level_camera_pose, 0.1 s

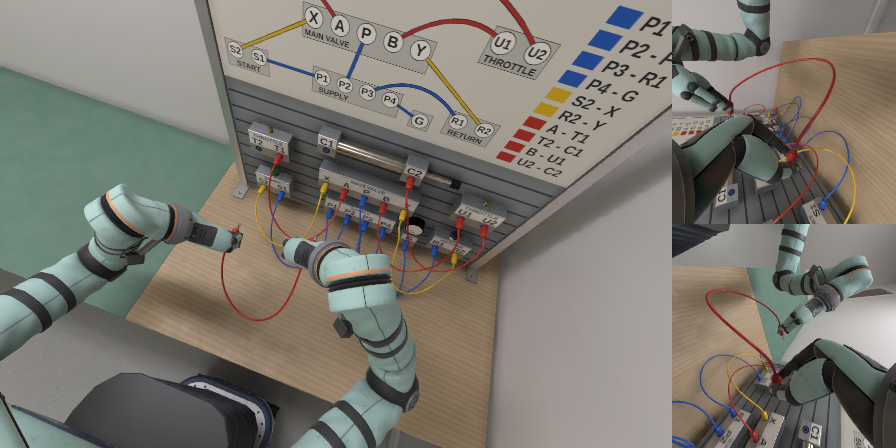R 10 502 233, 22 82 52, -94 5 33, 1, tips 13 31 104, 13 53 106, 6 38 54. L -146 571 288, 15 82 55, -94 -5 33, 2, tips 12 -29 105, 13 -51 106, 6 -37 55. Base. Camera 809, 9 86 50, 99 -11 0
R503625308522582552406505533001t500500500i500500500m500500500 L464643322515582555406495533002t500500500i500500500m500500500 B500500500

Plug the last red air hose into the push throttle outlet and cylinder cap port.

R502626319523582553406505533000t500510497i502489496 L463643333515582555406495533000t500491497i501510496m500499499
